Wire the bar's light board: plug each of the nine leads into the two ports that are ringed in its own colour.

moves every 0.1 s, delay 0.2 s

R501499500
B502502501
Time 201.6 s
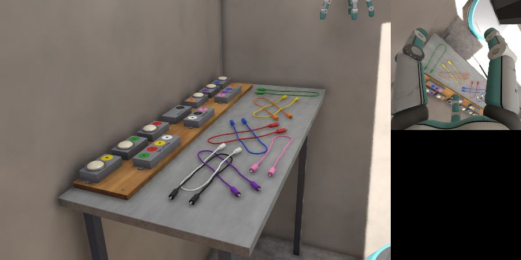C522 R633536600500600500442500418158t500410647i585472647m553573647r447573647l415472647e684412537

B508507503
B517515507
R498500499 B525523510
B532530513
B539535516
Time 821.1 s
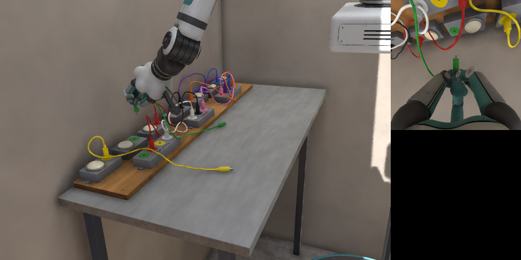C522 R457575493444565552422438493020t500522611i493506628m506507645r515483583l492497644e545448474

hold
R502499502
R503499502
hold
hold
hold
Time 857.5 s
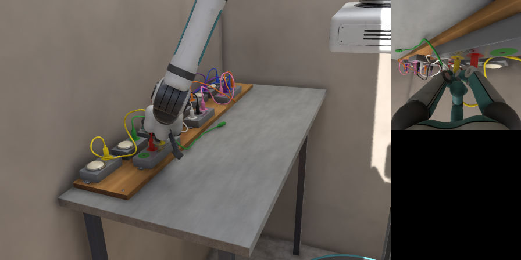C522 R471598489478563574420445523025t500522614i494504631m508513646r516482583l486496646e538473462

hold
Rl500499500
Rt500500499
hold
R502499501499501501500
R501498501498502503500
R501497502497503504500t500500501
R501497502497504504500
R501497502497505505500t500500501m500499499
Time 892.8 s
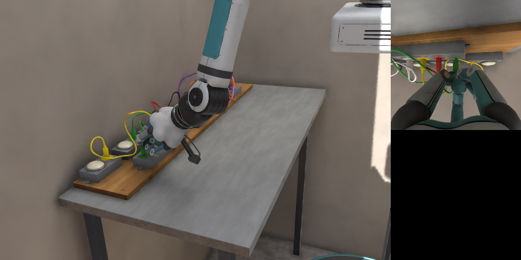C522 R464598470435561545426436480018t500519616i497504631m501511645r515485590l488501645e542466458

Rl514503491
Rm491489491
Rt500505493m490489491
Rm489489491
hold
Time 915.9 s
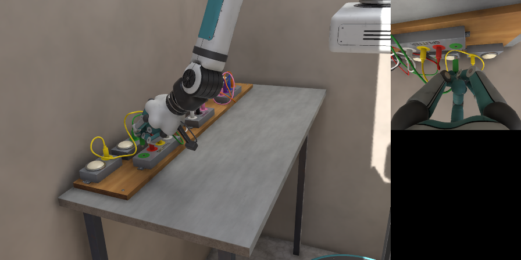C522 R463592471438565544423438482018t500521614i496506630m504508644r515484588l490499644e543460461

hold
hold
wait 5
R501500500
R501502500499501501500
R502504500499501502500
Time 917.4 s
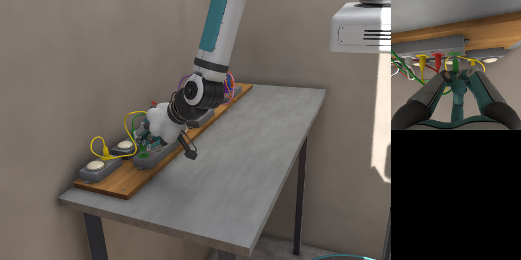C522 R463596470436563545425435484018t500521614i496506630m504508644r515484588l490499644e542464460

R502504500
R502503501
R502503501
hold
Ri489499489
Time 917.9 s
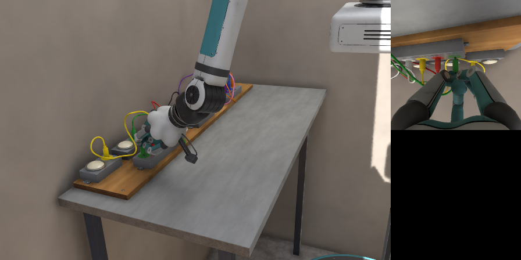C522 R463598470436562545426435484018t500520615i496506630m503509644r515484588l489499644e542465459

hold
hold
Rt500505493
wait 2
R501500502499500499500
R501500502498500498500
R501501502498500498500
R501502502499500498500
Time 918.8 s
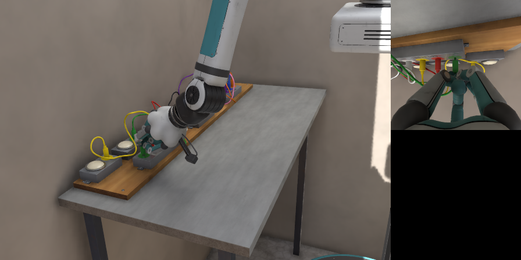C522 R463598470436563545426435485019t500520615i495506630m503509644r515484588l489500644e542466459

R502503501
R502504501
hold
hold
hold
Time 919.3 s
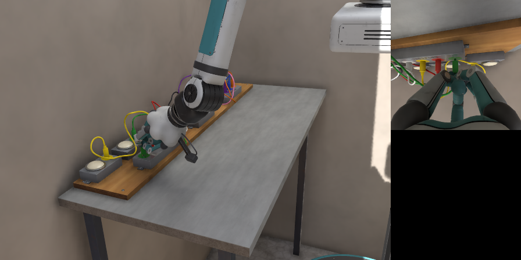C522 R463599470437564544424436485019t500521614i496506630m502510644r515484588l488501644e542465460

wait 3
R501504501498500498500
R501507501497500497500
R502510501498500497500
R504512501
R505513501
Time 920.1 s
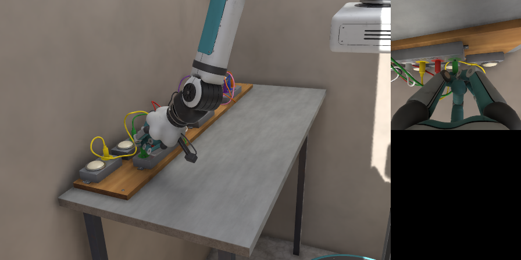C522 R463599470438566543424437487020t500521614i496506630m501511644r515484588l487503645e541465460

R504513502
Rt500505494
Rt500505494
R502510503t500505495
Rt500505494
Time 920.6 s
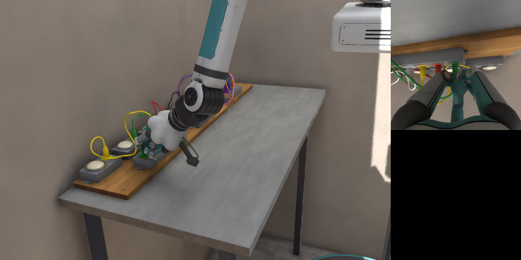C522 R464601469438566543424437487022t500520615i495506630m499515644r515484588l484506644e541467460

hold
R502511503
R502512503
hold
hold
hold
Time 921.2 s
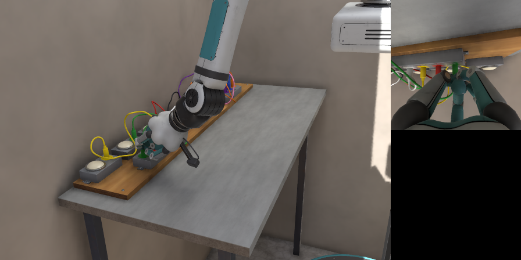C522 R464602469438566543424437486023t500521615i496505631m498516644r515484588l483507644e541468459

R498501505
R496493506
R496493506
hold
Rm490491492l512507492
Rt500504493l511508492
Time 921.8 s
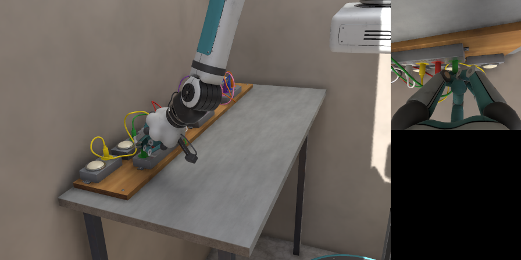C522 R463600470439567542423438487018t500520616i495505630m503509644r515484588l488500644e541465461

Rt500505492i491499492m502503499l496499499
Ri489499488m505507500l492497500
hold
Rt500505493m505507500l493497500
Rm502501501l500499501
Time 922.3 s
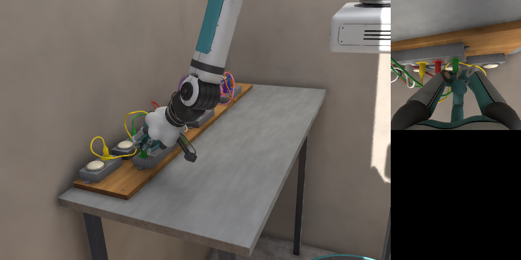C522 R463600471439567542422438487021t500520614i495506630m506512643r515484588l484498644e541465461

Ri489500488m500497502l504499502
Rm498494501l507500501
Rm499496501l504500501
Rm500498501l502500501
hold
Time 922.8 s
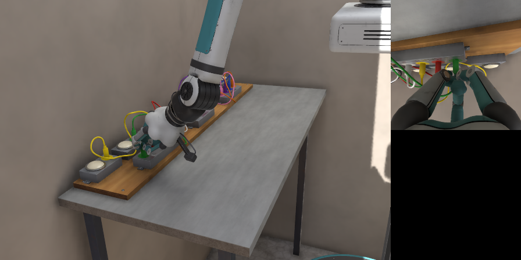C522 R463600471439567542422438487022t500520615i495505629m508512645r515484586l485496645e541465461

Ri489499488m500500501
Rt500505493
hold
R503496500t500505493
R509485498
R516471496500499499500
R528459497499498498500
R539453501499499498500t500505493
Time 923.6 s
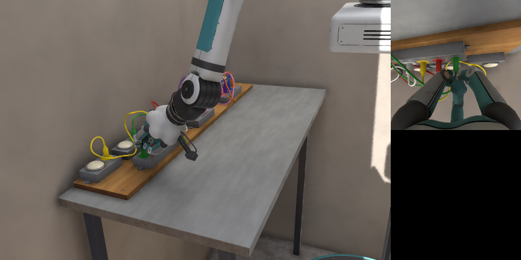C522 R464598470439567542422438487022t500520614i495506629m509512647r515484587l486496647e542463461

R547454507498501497500t500505492
R551460513498502495500t500505493
R553466518497504494500
R555471522497505494500
R556476525496506494500t500505494
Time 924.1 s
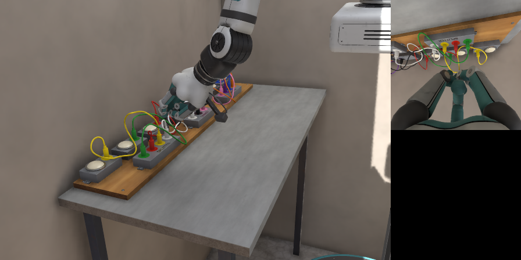C522 R484576472443572540419442488022t500520613i495506630m508512647r515484587l486496647e557437464

R556480526496507494500
R552484526497507495500
R546488524498507495500
R535493519498505496500t500505492
R525496513499503497500i489499488
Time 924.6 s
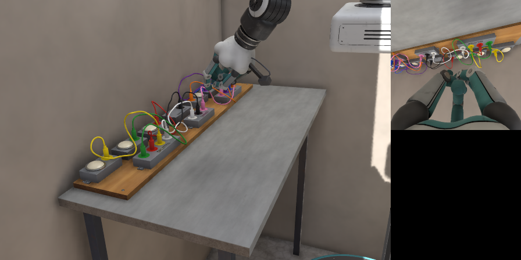C522 R513564484454579539414450500022t500521614i496506630m508512647r515484588l486496647e576419474

R513498508
R505499504t500505493
R501499501500501500500
Rt500505494
Ri489499488
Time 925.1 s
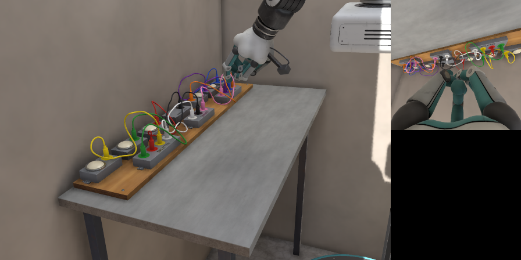C522 R524562489459582540412453505022t500520614i495506630m508512647r515484587l486496647e583415478

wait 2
R500500502t500505492
Ri489499488
hold
Rt500505493
hold
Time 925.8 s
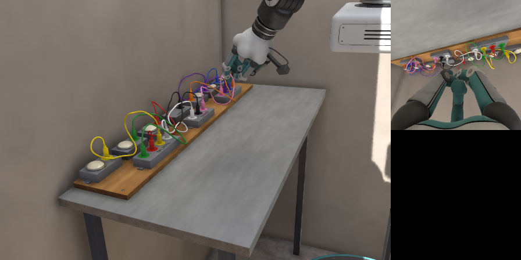C522 R524562490459582541412454506022t500521613i495506630m508512647r515484587l486496647e582415478

Rt500505494
Ri489500488
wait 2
Rt500505493i489499488
Rt500505492
Rt500505493
hold
Rt500472529i519491516m501501500r484522553l499499500
Rt500461532i523490516m503504500r477532558l495498500
Rt500463526i517493511m505507500r475535550l492497500
Rt500475510i514497503m506509500r480524521l490497500
Rt500488501i513495501m507509500r483515508l489497500
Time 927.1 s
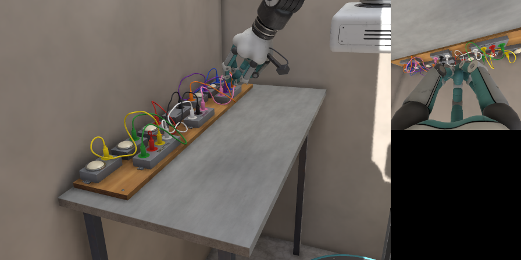C522 R524562490459582540412453506005t500493641i514495645m510514647r508498630l484495646e582415478

Rt500489500i515495501m507510500r486514504l489496500
Rt500485502i513496500m507510500r487514503l489496500
Rt500486501i512496500m507510500r490513501l489496500
Rt500487500i511496500m507509500r492511500l489496500
Rt500488499i511496500m507509500r493510500l488496500
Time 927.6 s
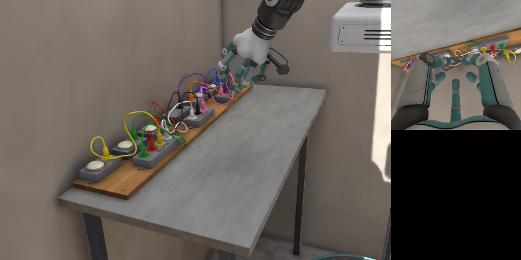C522 R524562490459582540412453506050t500467647i532490646m520527646r481526646l468490646e582415478

Rt500488500i511496500m507509500r493510500l488496500
Rt500489500i511497500m507510500r493510500l489497500
Rt500489500i511497500m507510500r493510500l489497500
Rt500489500i512496500m507510500r493510500l489497500
Rt500489500i512496500m507509500r493510500l489496500
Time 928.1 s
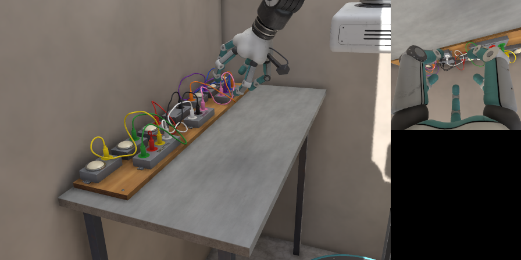C522 R524562490459582540412453506087t500448646i548484647m530541647r470541646l451484646e582415478

Rt500489500i511496500m507509500r493509500l489496500
Rt500489500i511496500m507509500r493509500l489496500
Rt500491500i511497500m507510500r493509500l489496500
Rt500489500i511497500m506510500r493509500l489497500
Rt500489500i511497500m506509500r493509500l489497500
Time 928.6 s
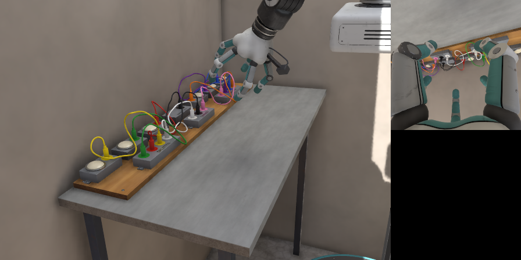C522 R524562490459582540412453506123t500430647i566478647m541556647r459556647l434479647e582415478

Rt500490500i511496500m506509500r494509500l489497500
Rt500488500i509497500m506507500r494509500l492497500
Rt500495501i507497500m505506500r496507500l493497500
Rt500498501
Rt500497499m501502500r499501500
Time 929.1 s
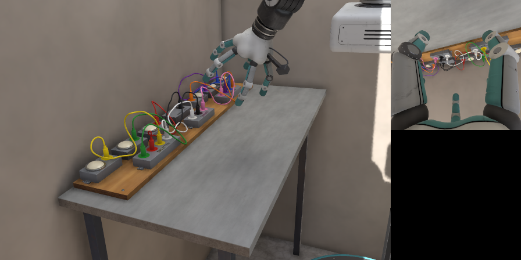C522 R524562490459582541412453506158t500412647i583473647m551570647r449571647l418473647e582415478

Rt500498499
hold
hold
hold
hold
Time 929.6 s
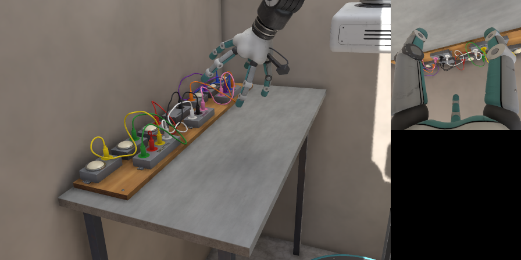C522 R524562490459582540412453506158t500410647i586472647m553573647r447573647l415472647e582415478

hold
hold
hold
hold
hold
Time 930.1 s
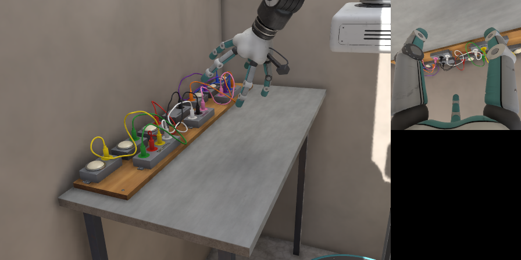C522 R524562490459582540412453506158t500410647i586472647m553573647r447573647l415472647e582415478

done
